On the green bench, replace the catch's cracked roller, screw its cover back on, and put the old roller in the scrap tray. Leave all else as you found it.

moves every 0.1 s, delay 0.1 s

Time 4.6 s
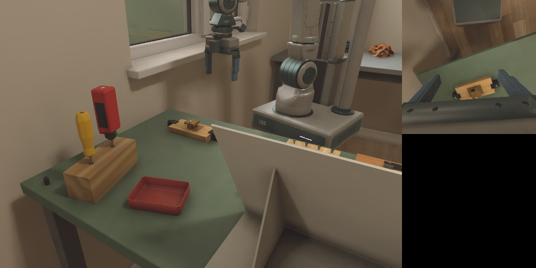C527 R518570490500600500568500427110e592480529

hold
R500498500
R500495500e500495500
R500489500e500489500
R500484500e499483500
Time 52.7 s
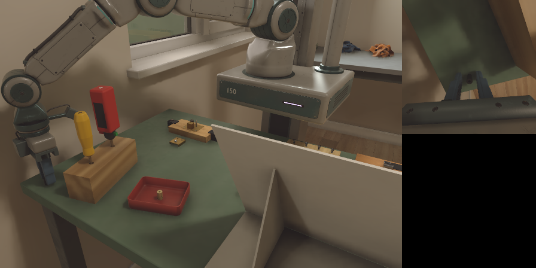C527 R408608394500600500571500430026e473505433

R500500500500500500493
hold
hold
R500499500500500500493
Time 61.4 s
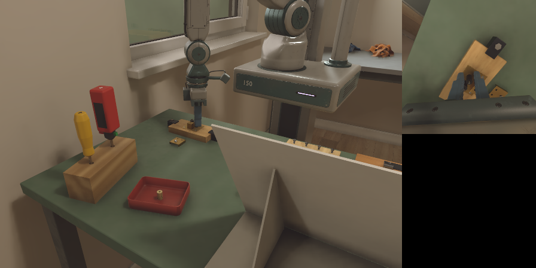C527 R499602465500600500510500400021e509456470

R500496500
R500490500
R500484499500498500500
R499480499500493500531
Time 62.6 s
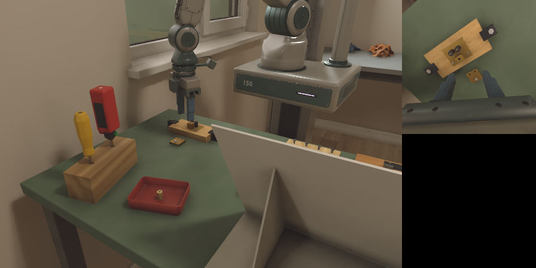C527 R488591452500600500556500417052e517450467

R487508485500482500500
R490513488500482500500
R494516492499482500500
R496517496499484500500
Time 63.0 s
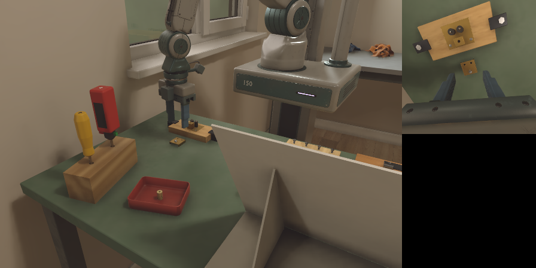C527 R484595447500600500574500433052e514454465

R498514498500488501500
R499511500500492500500
R500506500500496500500
hold
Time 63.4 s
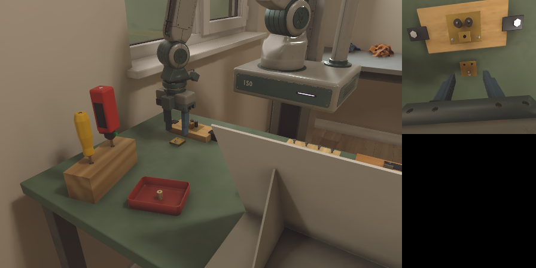C527 R483601446500600500584500446052e509459464

hold
hold
R500500500
R500501500
R500506500
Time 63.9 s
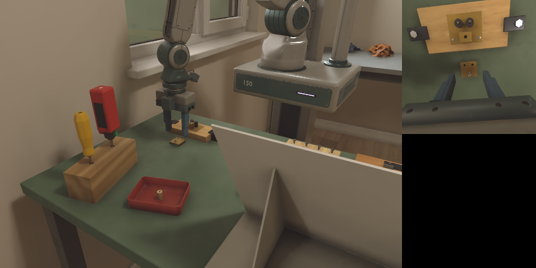C527 R483601446500600500584500446052e509459464

R500511500
R500515501
R500517501
R500515500
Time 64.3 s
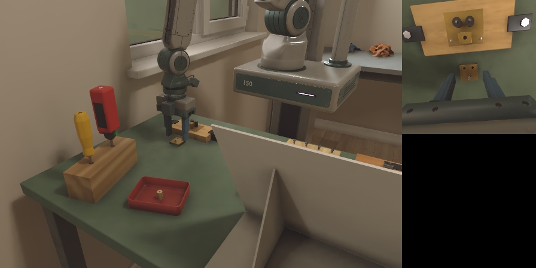C527 R483606446500600500584500446052e506462463

R500512500
R500506500
hold
R501499500500500500493
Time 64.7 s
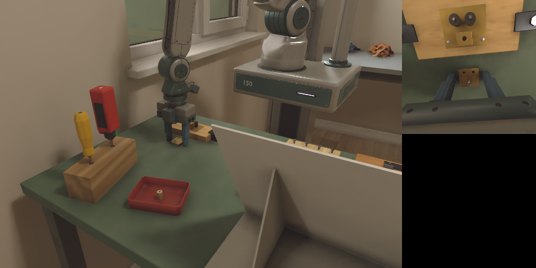C527 R483610446500600500584500446052e504466461

R501500500
R500500500500500500493
R500500500500500500493
R500500500500500500493
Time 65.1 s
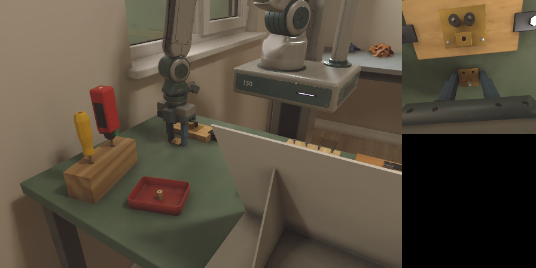C527 R483610446500600500584500446038e504466461

R500500500500500500493
hold
R500500500500500500493
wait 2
R500495500
R500488501
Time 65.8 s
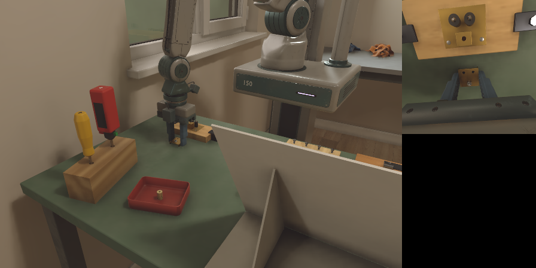C527 R483609446500600500584500446035e504466461

R501477502
R503468504
R510467515
R517472526
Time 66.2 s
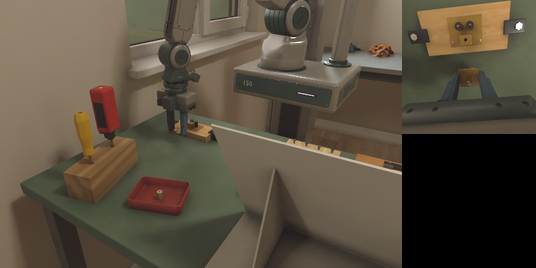C527 R485598449500600500584500446035e511456466

R521484532
R520494531
R515499523500499500500
R509499514
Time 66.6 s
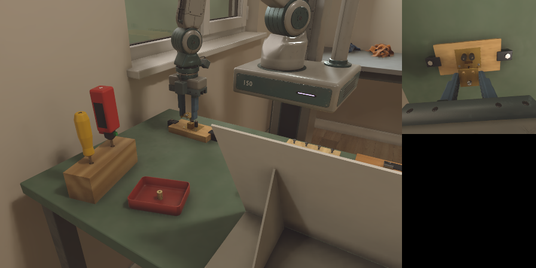C527 R492593460500600500584500446035e514450473

R505499507
hold
hold
hold
hold
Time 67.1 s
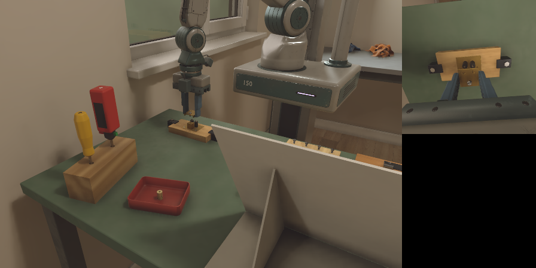C527 R494593463499600500584500446035e515449475

R500506500
R501511500
R500512500
R500509500
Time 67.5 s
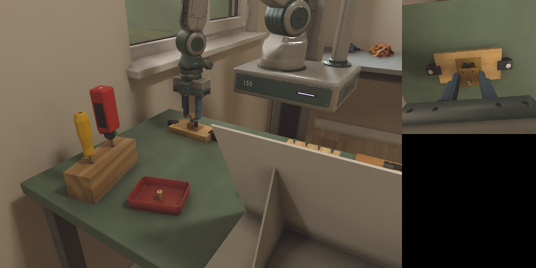C527 R494596463500600500584500446035e512452473

R500508500
R500507500
R500506500
R500505500
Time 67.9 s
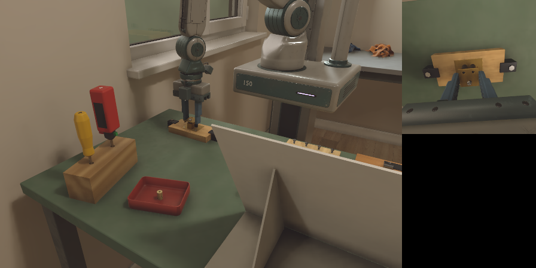C527 R494600463499600500584500446035e510454472

hold
hold
hold
hold
R500500500500500500515
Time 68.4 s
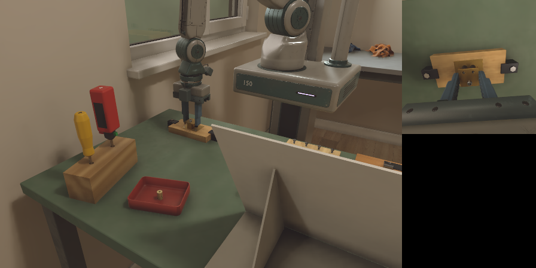C527 R494600463499600500584500446035e509455472

hold
hold
hold
R500499500
R500494500
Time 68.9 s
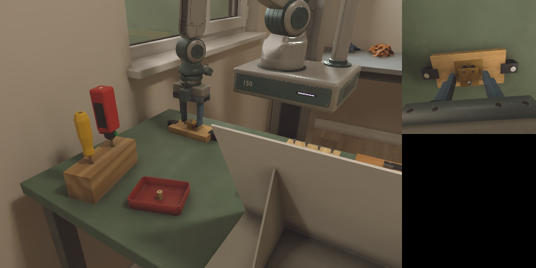C527 R494600463499600500584500446050e509455472

R500487499500501500512
R499476497500505500500
R497468494500511500500
R491466485500515500500
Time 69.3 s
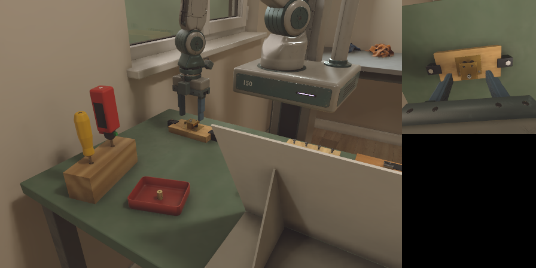C527 R493593462499600500582500442062e513451474

R486467476500517500500
R482469470500519499500
R481470468500519499500
R480471467500519500500
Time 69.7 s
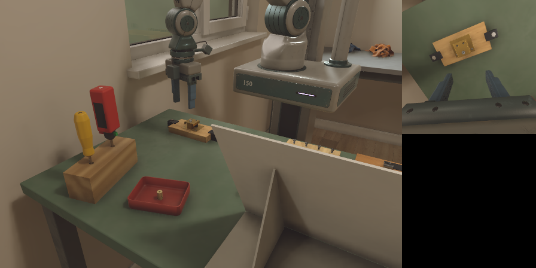C527 R486578450500600500561500421062e525443472

R480471466500519500500
R480471466500519500500
R479471467500518500500
R480471467500518500500
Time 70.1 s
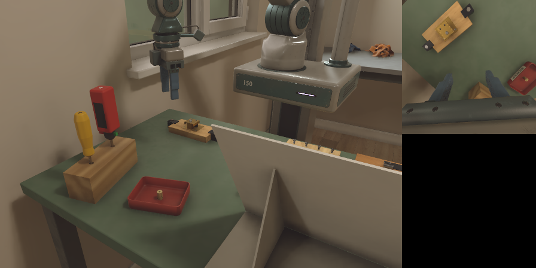C527 R479567438500600500540500409062e529442468

R480471467500519500500
R479473468500519500500
R478476471500518500500
R476480474500518500500
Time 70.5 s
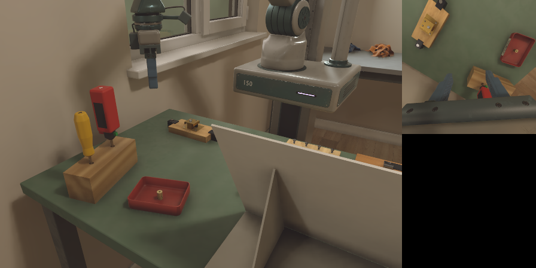C527 R470555424500600500514500401062e531444463

R474484476500519500500
R469488478500519500500
R465491480500518500500
R463496485500517500500
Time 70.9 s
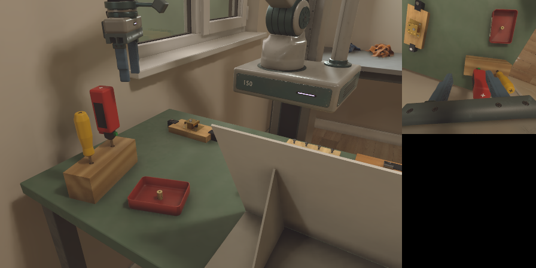C527 R459548414501600501486501401062e526450456

R466501490500515501500
R474503495500511501500
R484503497500507501500
R492501499
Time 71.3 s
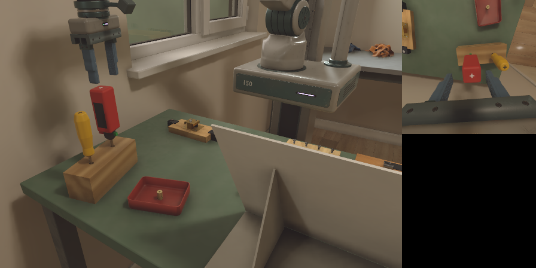C527 R446548410501600501467501405062e518459451

hold
hold
hold
R499507500499500499500
R498515500499500498500
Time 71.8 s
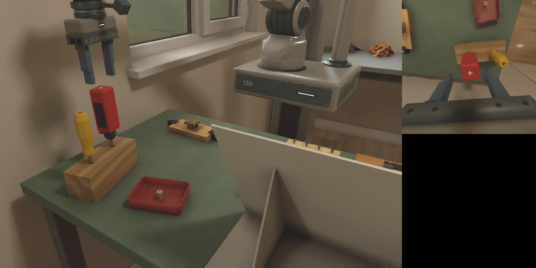C527 R445549410500600501466501406062e516461450

R498529500
R499539499500500499500
R501543499
R500539500
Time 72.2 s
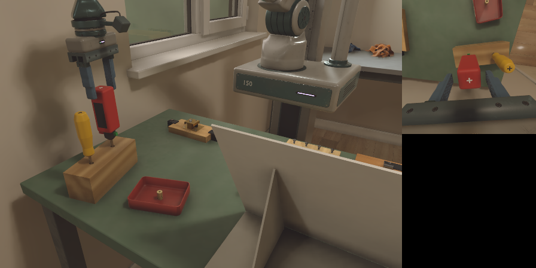C527 R444560410502600500466501406062e513465449

R500528501
R501518501
R501509500
hold
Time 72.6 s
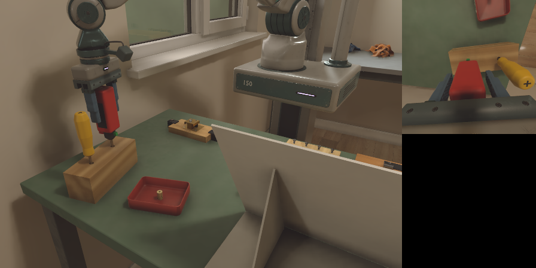C527 R444572410503600500466501406062e510471446

hold
R500499500500500500460
R500499500500500500460
R500500500500500500460
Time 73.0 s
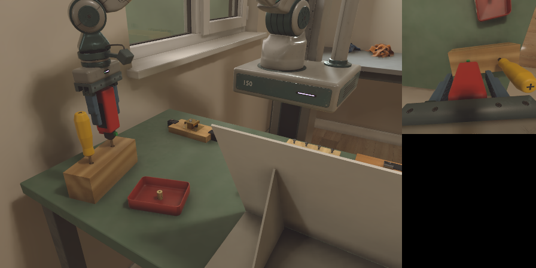C527 R444573410502600500466501406048e510471446

R500500500500500500490
R500500500500500500490
R500500500500500500490
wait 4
R500493500
R499485500
R499472500
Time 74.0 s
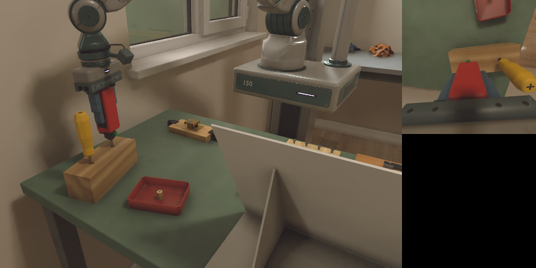C527 R444573410503600500466501406042e511471446

R499462501
R501454502
R504453506
R516463518
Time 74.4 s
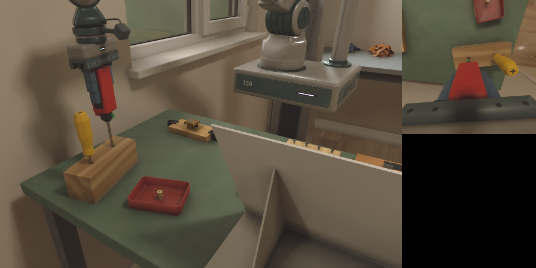C527 R444558410503600500466501406042e514465449

R529477530500500501500
R537490537
R539498539
R538505540
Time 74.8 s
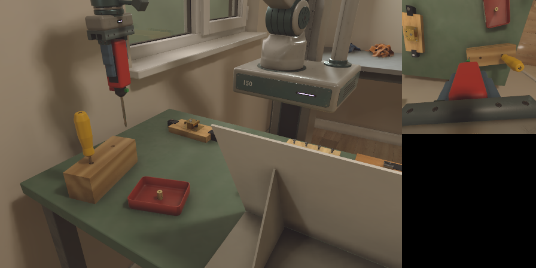C527 R454548421501600500466500406042e524450457

R538507540
R539507540500500500500
R539508540
R539509540
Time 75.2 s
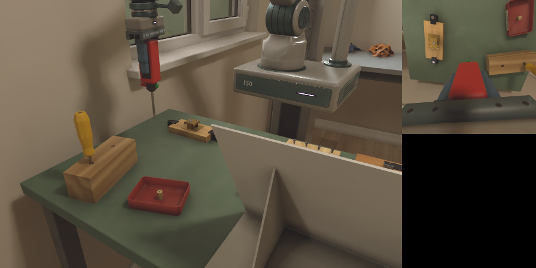C527 R470550438501600500466500406042e535440467

R538508539
R535507536500500500500
R531507532
R523505524
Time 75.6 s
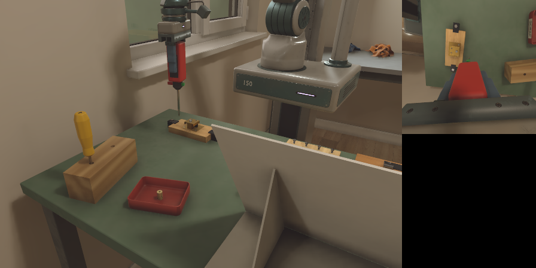C527 R486554454500600500466500406042e544433477

R514502515501500500500
R506500506
hold
R500499500
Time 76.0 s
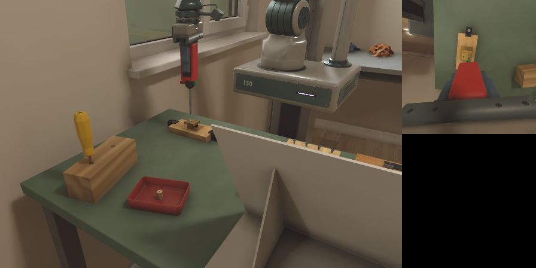C527 R493556461500600500466500406042e548431481

hold
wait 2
R500504500
R499511500
R499514500
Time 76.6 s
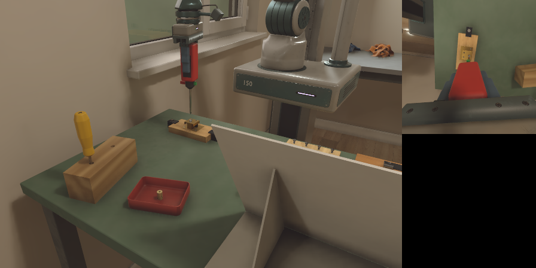C527 R493557461500600500466500406042e546432480

R500511501
R500507501
R500506500
R500506500
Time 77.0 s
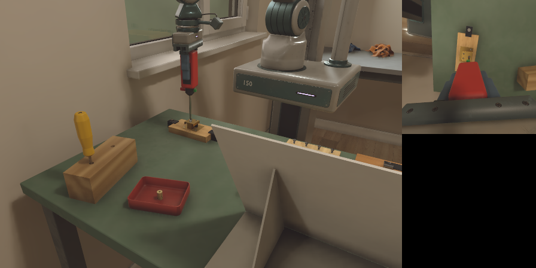C527 R493562461500600500466500406042e544433478

R500507500
R500506500
hold
hold
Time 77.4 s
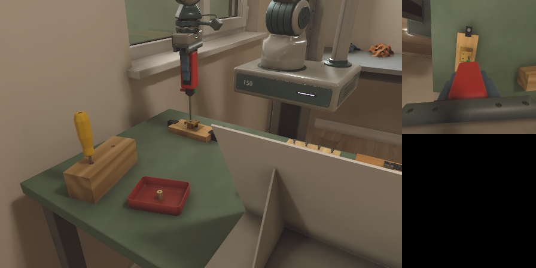C527 R493562461500600500466500406042e543433478

hold
hold
hold
hold
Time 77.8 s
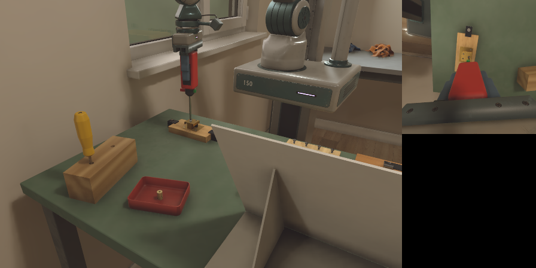C527 R493562461500600500466500406042e543433478

hold
hold
hold
hold
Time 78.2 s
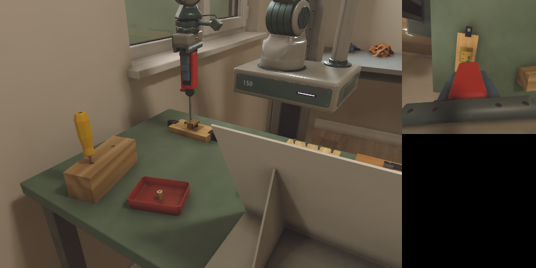C527 R493562461500600500466500406042e543433478

hold
hold
R500505500
hold
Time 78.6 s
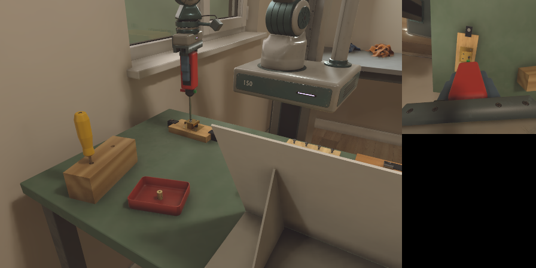C527 R493562461500600500466500406042e543433478

R500505501
hold
R501506500
hold
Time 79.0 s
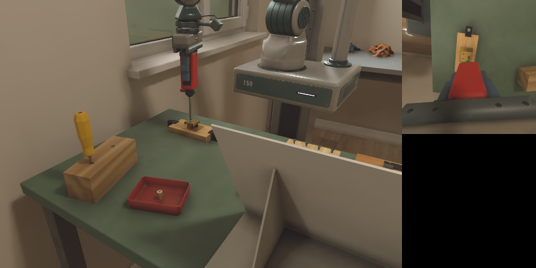C527 R493563461500600500466500406042e543433478

R500505500
hold
R500505501
R500506500
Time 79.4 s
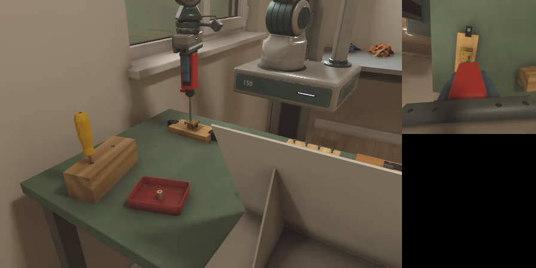C527 R493563461500600500466500406042e543434478

hold
hold
R500506500500501500500
hold
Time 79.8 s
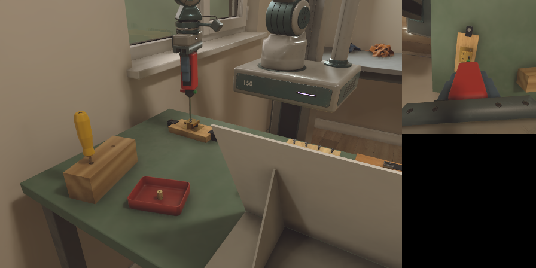C527 R493563461500600500468500405042e543434478

hold
R500505500
hold
hold
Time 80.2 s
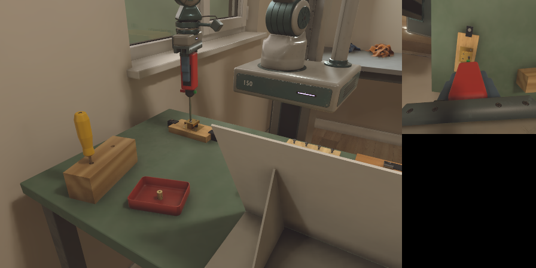C527 R493563461500600500468500405042e543434478

R500504500500501500500
R501502500500499500500
R501497500500498500500
R500491500500498500500
R500480500
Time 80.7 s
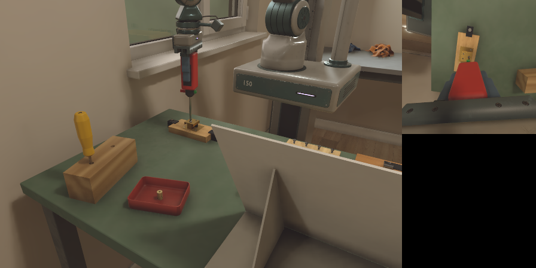C527 R493562461500600500471500404042e544433479

R497472498
R487475486
R475481473
R466489463500501500500
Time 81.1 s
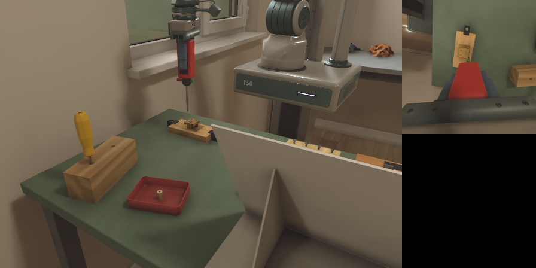C527 R488552456500600500471500404042e546432479

R463494460
R462496460500501501500
R461496459500501501500
R462496459
